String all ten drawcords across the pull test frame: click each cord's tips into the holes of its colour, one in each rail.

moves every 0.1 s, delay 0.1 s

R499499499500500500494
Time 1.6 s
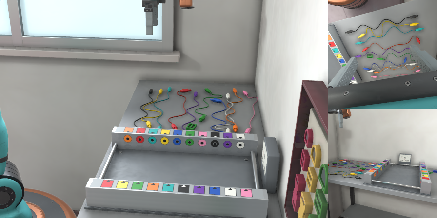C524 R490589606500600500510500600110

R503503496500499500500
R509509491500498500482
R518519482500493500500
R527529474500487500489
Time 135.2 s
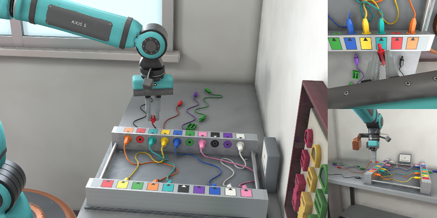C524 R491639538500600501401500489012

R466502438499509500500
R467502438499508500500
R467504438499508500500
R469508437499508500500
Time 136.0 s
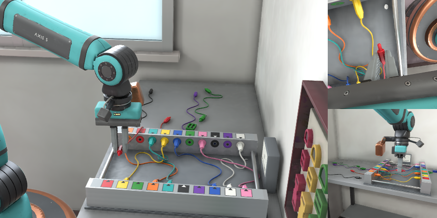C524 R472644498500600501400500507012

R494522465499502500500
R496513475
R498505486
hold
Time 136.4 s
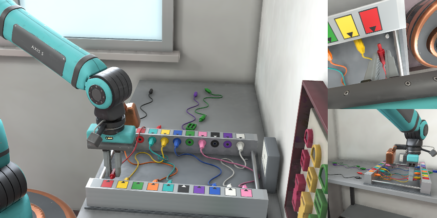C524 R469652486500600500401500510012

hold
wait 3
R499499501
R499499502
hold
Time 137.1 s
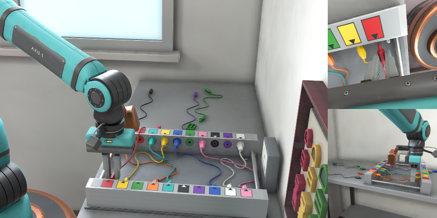C524 R469653484500600500401500510012

hold
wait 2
R499499498
R499499496
R499499494
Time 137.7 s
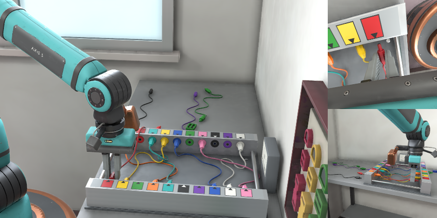C524 R469653484500600500401500510012

R499499493
R498498493
R498498493
R498498493
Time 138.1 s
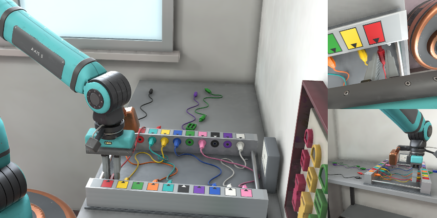C524 R469653482500600500401500510012

R499499493
R499499492
R499499492
R498499492
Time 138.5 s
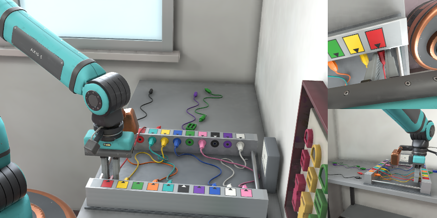C524 R469653480500600500401500510012

R498499491
R498499490
R498499490
R499499500499500500500
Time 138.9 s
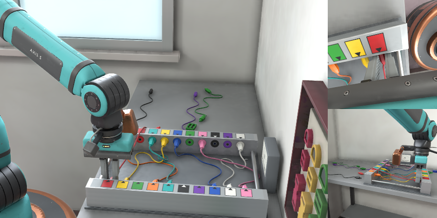C524 R469653478500600501401500510012

hold
hold
hold
R499499499
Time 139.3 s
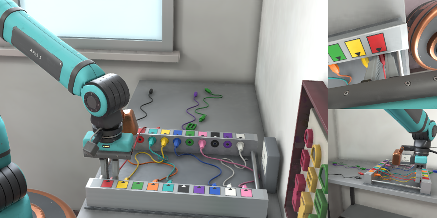C524 R469653478500600501401500510012

hold
hold
R499499500500500500500
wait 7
R499499501500500500512
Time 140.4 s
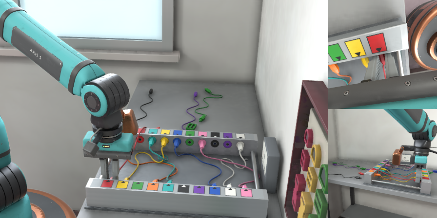C524 R469653478500600501401500510012

hold
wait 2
R500497501
R500488502499500500500
R501478506499500500503
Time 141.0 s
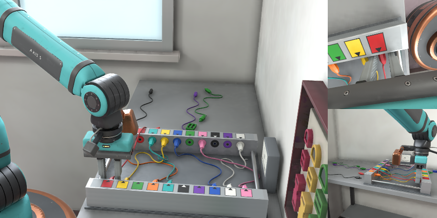C524 R469653478500600501401500510024

R503465518499501500500
R506460533
R511468549500503500500
R515481561500504500500
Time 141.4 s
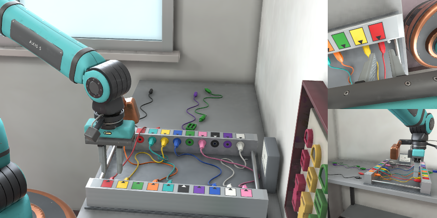C524 R470644483500600500401500511027

R518493567500505500500
R518499570500505500500
R519501570501505500500
R519501570501505499500
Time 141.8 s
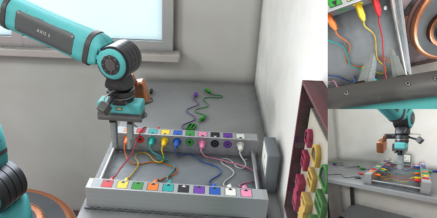C524 R475640503500600499401500516027

R519501570501505499500
R519501571501505499500
R519502571501505500500
R519502571501505500500
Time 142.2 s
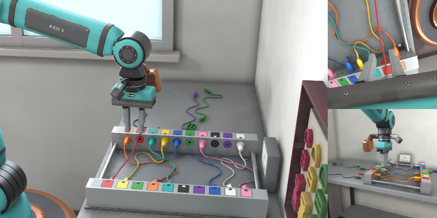C524 R481640525500600499402500521027

R519503570501505500500
R519504570501505499500
R518506570501505499500
R517508567
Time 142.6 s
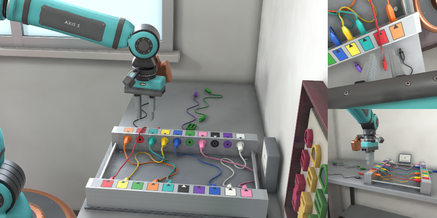C524 R488641548500600499404500527027

R515509555501502500500
R511508541
R506505524501501500500
hold
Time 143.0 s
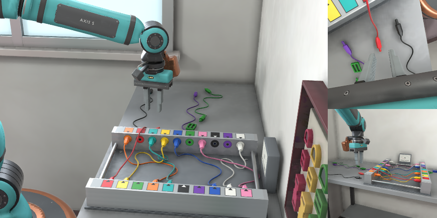C524 R493644567500600499405500530027

hold
hold
hold
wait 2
R499499498
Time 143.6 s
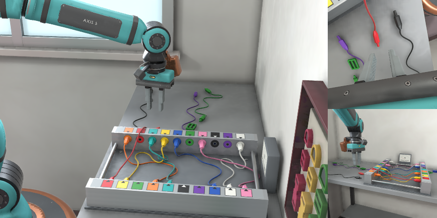C524 R494645570500600500405500530027

hold
hold
hold
R499500499
R500508493
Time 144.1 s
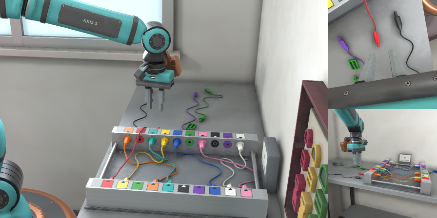C524 R494645569500600500405500530027

R501518487
R502533482500501500500
R502542482
R501540487500502500500
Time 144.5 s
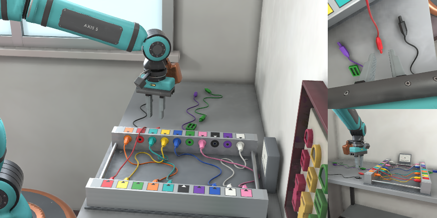C524 R494651566500600500405500531027

R500531493
R499517498
hold
hold
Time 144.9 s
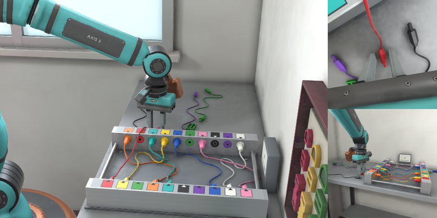C524 R495661563500600500405500532027

R499499499500500500473
hold
hold
R499499500
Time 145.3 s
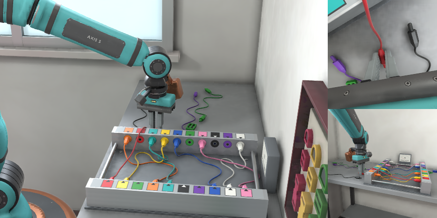C524 R495662563500600500405500532013

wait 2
R499490500
R499479500
R499460498500498499500
R498446494500496499500
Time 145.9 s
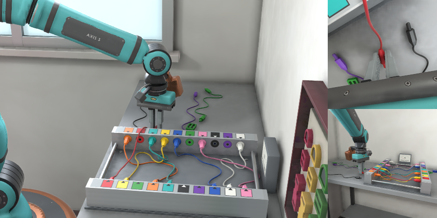C524 R494658563500600500405500532012

R493443480500494500500
R488450464500493500500
R484466448500492501500
R481481438500492500500
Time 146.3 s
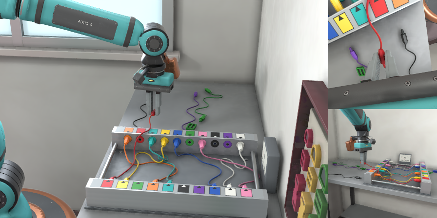C524 R492641556500600500403500526012

R479493432499492500500
R478500431499492500500
R479509435499492500500
R482519442499493500500
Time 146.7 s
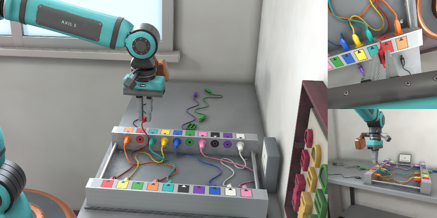C524 R486639535500600501401500517012

R487532461499494500500
R492539480
R497534498
R499523507499499500500
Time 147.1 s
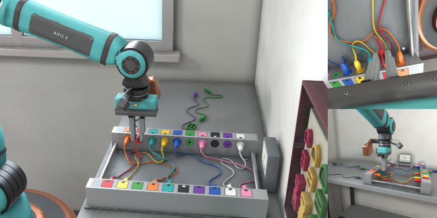C524 R482648523500600500401500511012

R499511508
hold
hold
hold
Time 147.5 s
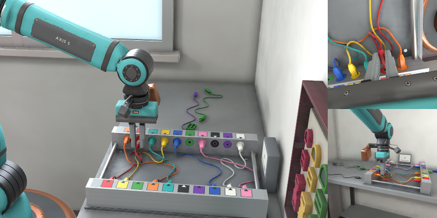C524 R482653525500600500401500510012

hold
R500499502
R500499505
R500499507
R500499508
R500499508
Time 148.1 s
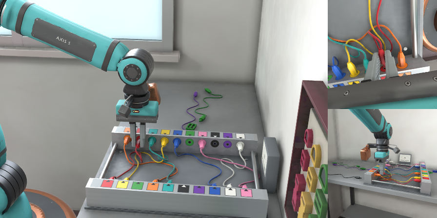C524 R483653526500600500401500510012

R500499508
R500499508
R500499508
R500499508
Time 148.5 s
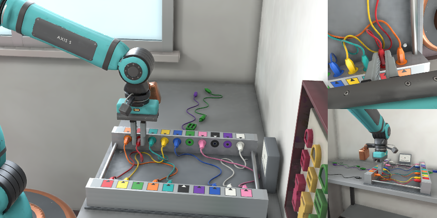C524 R483653528500600499401500510012

R500499509
R500499510
R500499510
R499499501500500500500
